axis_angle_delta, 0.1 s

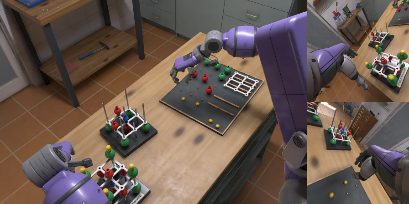R 491 -443 157, 7 0 -100, 95 31 7, 25, tips 15 27 124, 24 67 125, 6 67 125, -10 40 66. L 645 132 277, 0 0 -100, -62 79 0, 96, tips 15 12 123, 21 -106 124, 4 -106 125, -13 -107 122. Base. Camera 246 419 978, 28 -63 -73, -93 -35 -6

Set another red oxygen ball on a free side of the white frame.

right position: -2.9 -2.9 -1.3; rotation: 0.69 0.72 0.00 0.5; thumb: 0.0 0.0 0.0; middle: 0.0 0.0 0.0; ring: 0.0 0.0 0.0
left position: 0.0 0.0 0.0
